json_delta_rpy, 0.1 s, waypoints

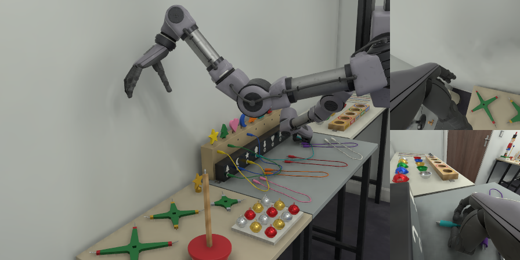R 351 -706 -2, 22 -39 -89, -90 -44 -2, 5, tips 15 32 107, 22 62 109, 5 44 74, -11 40 66, -27 38 60. L 694 237 497, -6 9 -99, -86 -51 1, 96, tips 15 12 123, 26 -105 124, 5 -106 125, -16 -106 122, -40 -102 103. Base. Camera 128 1345 806, 34 -88 -34, -94 -34 -6

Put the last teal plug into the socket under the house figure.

{"right": {"position": {"x": 0.0, "y": 0.0, "z": -3.0}, "rotation": {"roll": -0.3, "pitch": 0.3, "yaw": 0.3}, "grip": 0.02, "thumb": {"thumb_x": 0.0, "thumb_y": 3.0, "thumb_z": 1.0}, "index": {"index_x": 0.0, "index_y": -5.0, "index_z": 0.0}, "middle": {"middle_x": 0.0, "middle_y": 0.0, "middle_z": 0.1}, "ring": {"ring_x": -0.2, "ring_y": -0.2, "ring_z": -0.3}, "little": {"little_x": -0.4, "little_y": 0.5, "little_z": 0.0}}, "left": {"position": {"x": 0.1, "y": 0.2, "z": 0.8}, "rotation": {"roll": 0.0, "pitch": 0.0, "yaw": -0.5}}, "base": {"forward": 0.2, "left": 0.5, "turn_left": 0.0}}
